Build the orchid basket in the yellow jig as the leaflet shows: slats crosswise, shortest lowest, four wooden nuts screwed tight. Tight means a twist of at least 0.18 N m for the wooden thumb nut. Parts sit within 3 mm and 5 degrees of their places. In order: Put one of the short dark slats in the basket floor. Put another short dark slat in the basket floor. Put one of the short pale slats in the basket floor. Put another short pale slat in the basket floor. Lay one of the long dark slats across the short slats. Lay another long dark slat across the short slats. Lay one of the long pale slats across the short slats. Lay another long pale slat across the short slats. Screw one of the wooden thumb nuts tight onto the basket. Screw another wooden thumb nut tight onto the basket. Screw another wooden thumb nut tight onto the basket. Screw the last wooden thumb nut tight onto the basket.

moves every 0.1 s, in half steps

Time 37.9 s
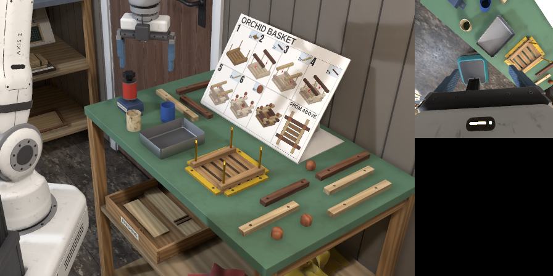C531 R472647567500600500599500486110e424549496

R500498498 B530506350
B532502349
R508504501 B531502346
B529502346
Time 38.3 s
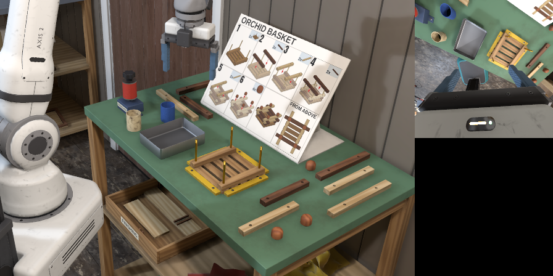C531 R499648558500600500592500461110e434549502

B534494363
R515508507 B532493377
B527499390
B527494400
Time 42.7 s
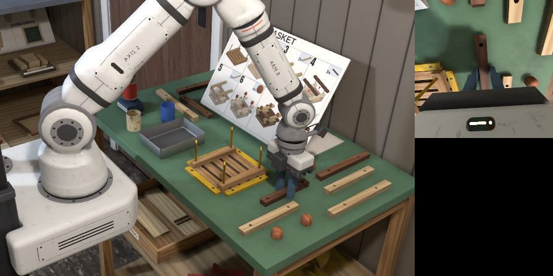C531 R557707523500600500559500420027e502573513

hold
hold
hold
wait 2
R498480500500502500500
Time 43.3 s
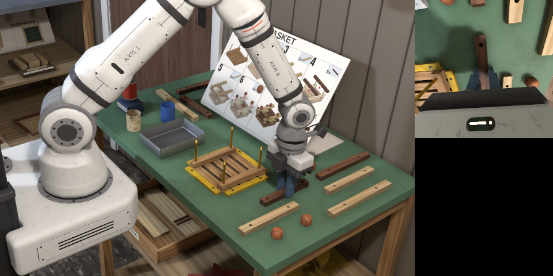C531 R557707523500600500559500420019e503573513

R496456504500506500500
R491430511500516500500
R484418522500530500500
R477420532500544500500
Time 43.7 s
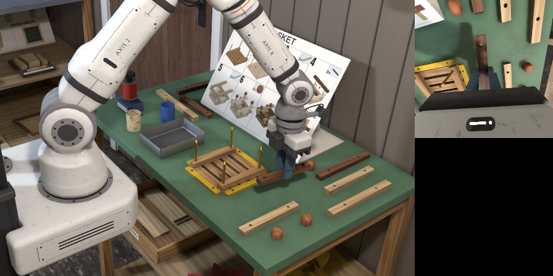C531 R554692526500600500546500411019e494566513

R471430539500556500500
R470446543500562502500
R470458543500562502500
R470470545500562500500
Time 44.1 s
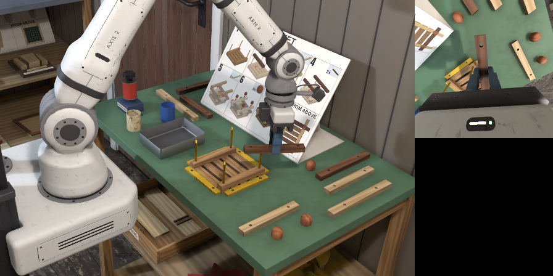C531 R549683533500600500510500400019e484559515

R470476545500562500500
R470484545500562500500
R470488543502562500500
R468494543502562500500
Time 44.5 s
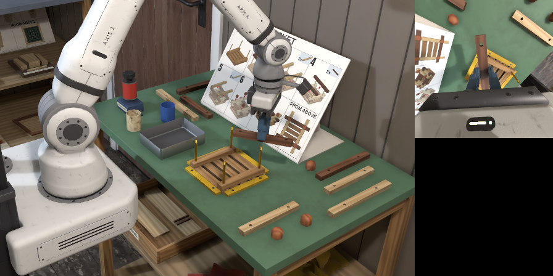C531 R542679543500600500465500406019e478557518

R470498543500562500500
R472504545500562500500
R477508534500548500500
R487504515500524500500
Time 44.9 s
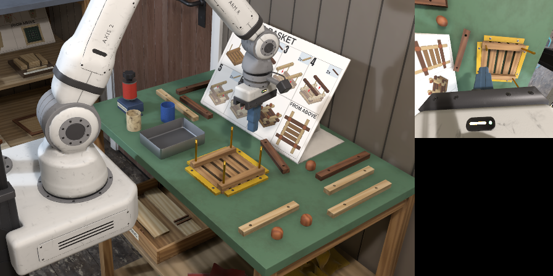C531 R536679552500600500429500430000e476556522

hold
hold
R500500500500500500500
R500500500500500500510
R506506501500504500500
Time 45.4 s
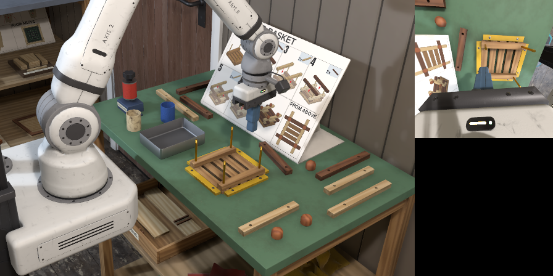C531 R536679551500600500428500430000e475556522

R516516505500508500522
R529522507500514500500
R537524509500518500519
R545526510500524500500
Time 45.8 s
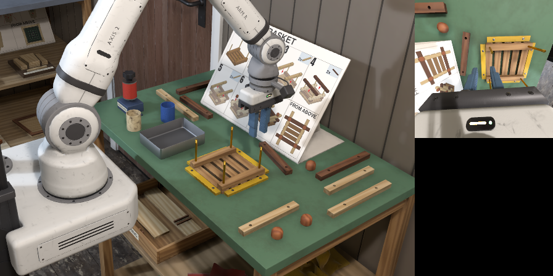C531 R541683553500600500422500437031e481560524

R553532513500528500500
R560540515500530498500
R559544513500530498500
R543542508502522498500
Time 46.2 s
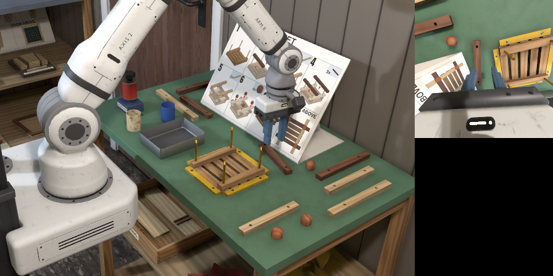C531 R553691556500600499411499455033e492568528

R525536506502512500500
R510520503500506500500
hold
R500500500
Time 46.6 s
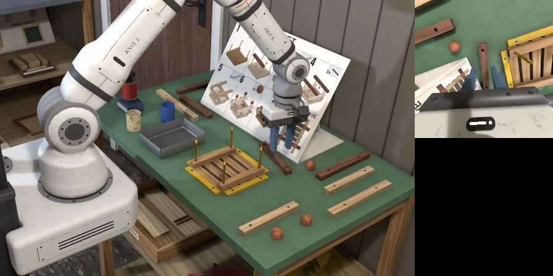C531 R556696557499600500408499461033e496572529

hold
hold
R498516502
R498536502
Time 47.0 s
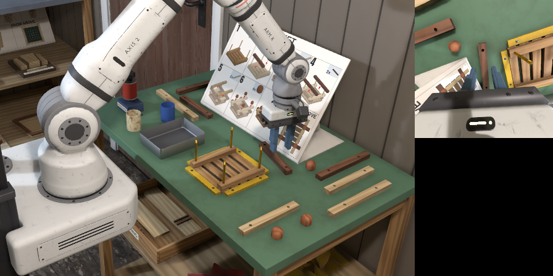C531 R556697557500600500408500460033e497572530

R498548500
R500544500
R498530500
R500516500
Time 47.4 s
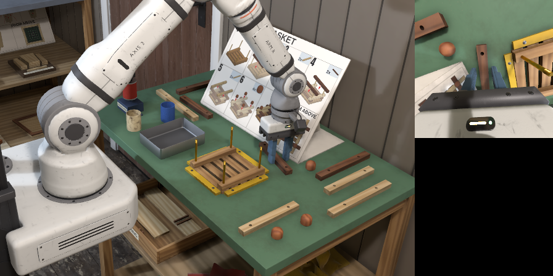C531 R556706557500600500408499460033e501576532

R500506500
R500502500
R500500500502500500467
hold
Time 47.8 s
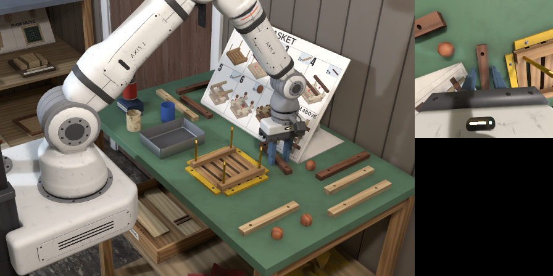C531 R556707557500600500408500460033e501577532

hold
hold
hold
hold
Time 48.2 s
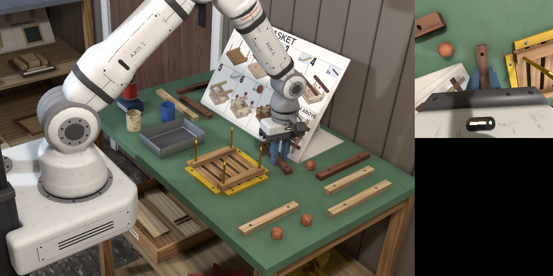C531 R556707557500600500408500460019e501577531

hold
hold
R498480500
R496460498
R490434497500496500500
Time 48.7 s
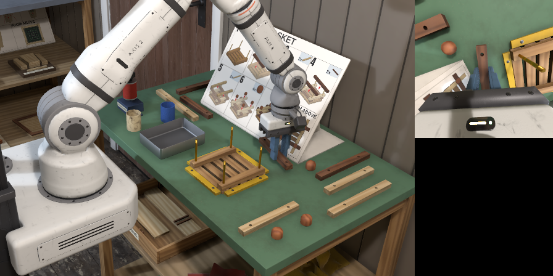C531 R555702557500600500408500460019e499575531

R481416494500492500500
R463408487498488500500
R446414483498482500500
R434438480500478500500
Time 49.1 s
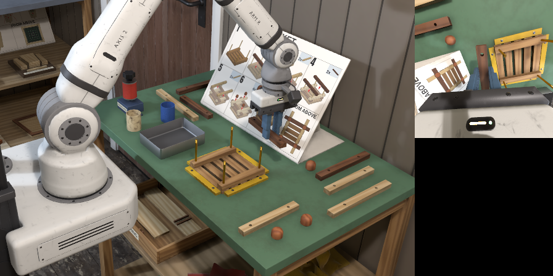C531 R549686554500600500412500453019e487563526

R434464478500476502500
R446490483500482502500
R465506489500488502500
R484510495500494500500
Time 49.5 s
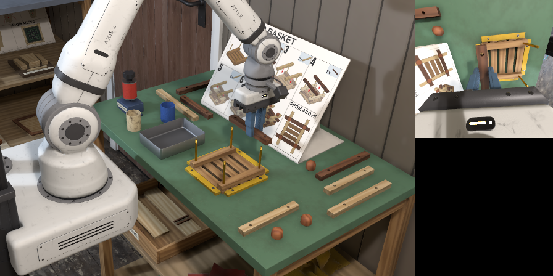C531 R538682551500600500419500441019e478558522

hold
R498500498
hold
R500500500
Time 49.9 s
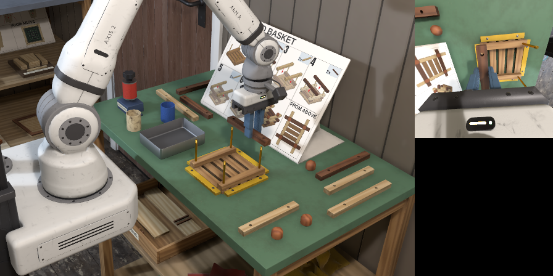C531 R537682550500600500420500440019e477557522

R496506500
R492512499
R494514499
R498516500
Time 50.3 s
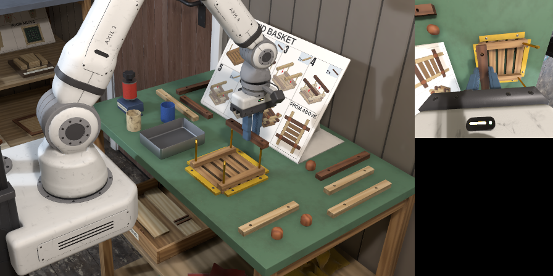C531 R536684550500600500420500440019e478558522

R500524500
R500534500
R500540500
R500544500
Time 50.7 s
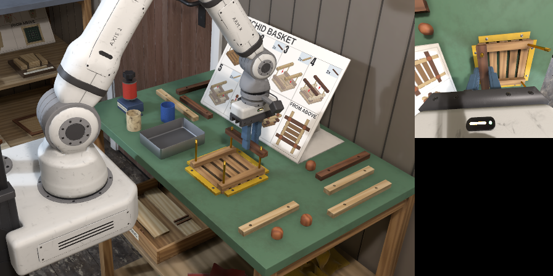C531 R536692550500600500420500441019e482560524

R500544500500500500500
R500542500
R500536500
R500528500
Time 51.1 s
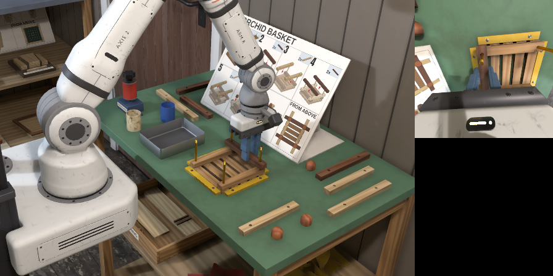C531 R536700550500600500420500441019e488564527

R500514500
R500504500
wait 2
R500502500500500500523
hold
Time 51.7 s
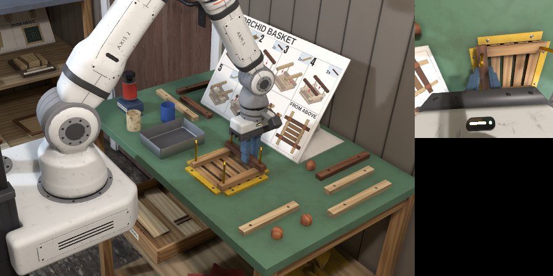C531 R536701550500600500420500441019e489565527

hold
hold
hold
hold
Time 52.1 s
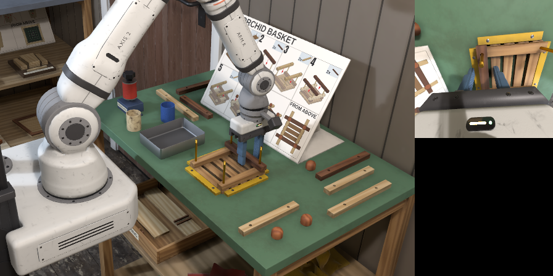C531 R536702550500600500420500441042e489566528

hold
hold
R500476500
R498454502
R495432509
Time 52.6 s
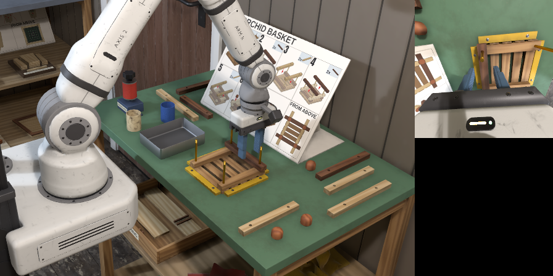C531 R536697551500600500420500441042e486563526

R490426521500500500497
R478428550
R465440579500500500497
R455456600
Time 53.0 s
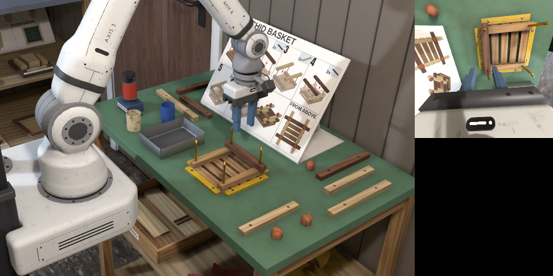C531 R530682563501600500420501441036e475557526

R451470609500498502500
R452482611
R450490613500500500497
R450500613500500500500
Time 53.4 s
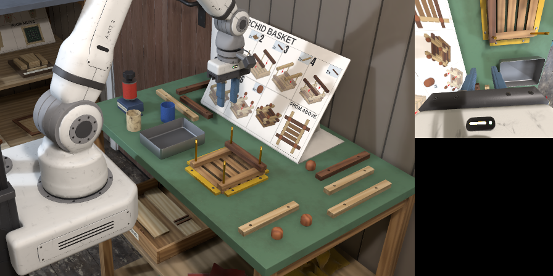C531 R520678586500600499420500440033e470558535

R450506613
R450512613
R450518611
R451528609502498500500
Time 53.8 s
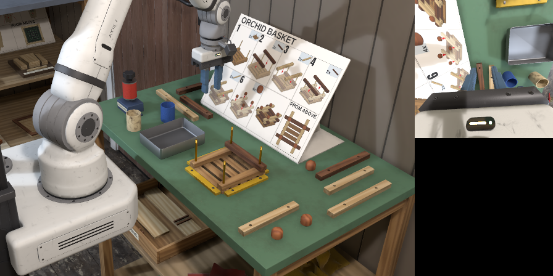C531 R509681609500600499420500440033e468563548

R455538604
R460552592
R467560575
R478556548
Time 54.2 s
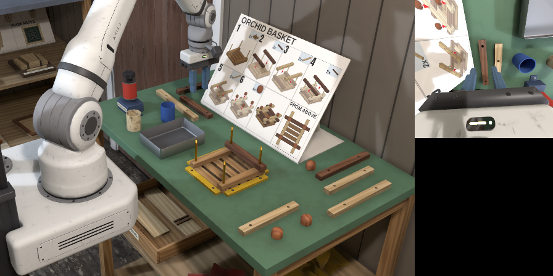C531 R501692627500600499421500439033e468572562

R490546525
R499526506
hold
hold
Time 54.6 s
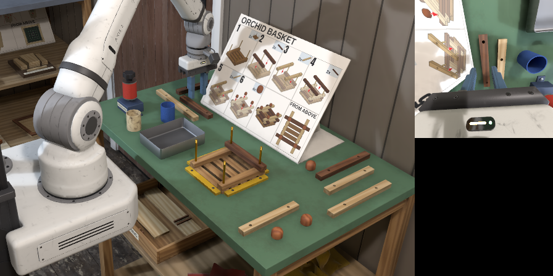C531 R500696628500600500421500439033e468576566

R500500500
R500504500
R496520498
R494538497
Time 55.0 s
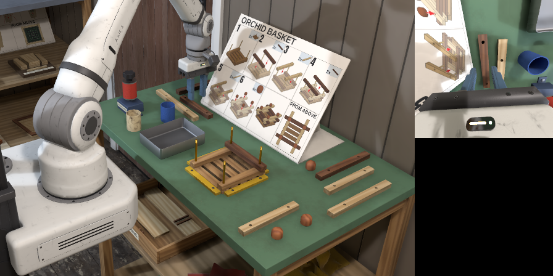C531 R500698628500600500421500439033e469577566

R496546496
R498542498
R498528498
R500514500
